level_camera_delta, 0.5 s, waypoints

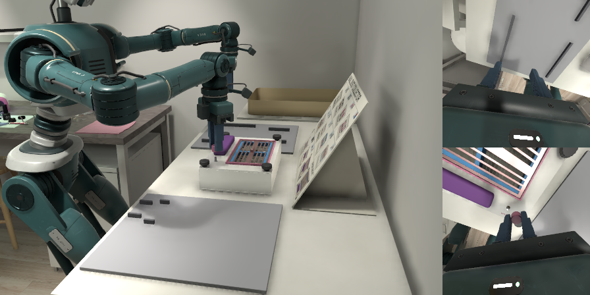R -20 343 1039, 0 100 0, 47 0 -88, 21. L 27 290 1565, 0 100 1, -10 1 -100, 60. Base. Camera 462, -1 32 95, 100 2 0

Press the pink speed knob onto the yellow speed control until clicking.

R499517521501501499479 L500500500500500500500 B500500500
